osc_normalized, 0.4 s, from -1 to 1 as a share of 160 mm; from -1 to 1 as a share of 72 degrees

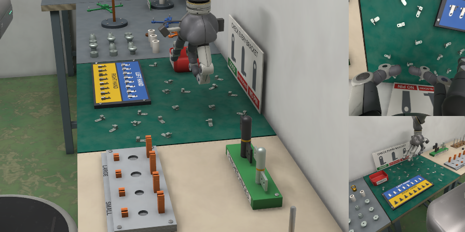R 677 -182 883, -1 3 -100, -18 98 3, 16, tips 0 -25 158, 30 124 157, 0 14 159, -30 124 157. Camera 521 -1571 1446, 6 90 -43, 100 -8 -2

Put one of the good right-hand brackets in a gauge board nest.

[0.039, 0.025, -0.057, 0.006, -0.003, 0.007, 0.87, 0.000, 0.025, 0.006, 0.000, 0.031, -0.019, 0.000, 0.010, 0.009, 0.000, 0.031, -0.019]
